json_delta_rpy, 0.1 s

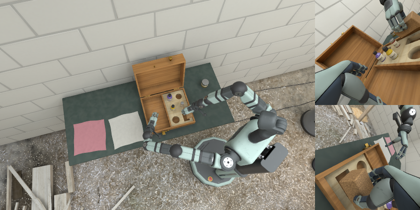R 484 49 957, 11 -20 -97, 44 89 -13, 41, tips 14 12 104, 18 66 105, 4 66 105, -10 66 102. L 618 280 973, 20 -35 -91, -47 79 -40, 81, tips 13 10 103, 18 -89 104, 3 -89 105, -11 -90 102. Base. Camera 276 567 2484, 26 -24 -94, -70 -71 -1

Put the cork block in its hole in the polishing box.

{"right": {"position": {"x": 0.3, "y": 2.5, "z": -7.4}, "rotation": {"roll": -0.2, "pitch": 0.1, "yaw": -0.4}, "grip": 0.32}}
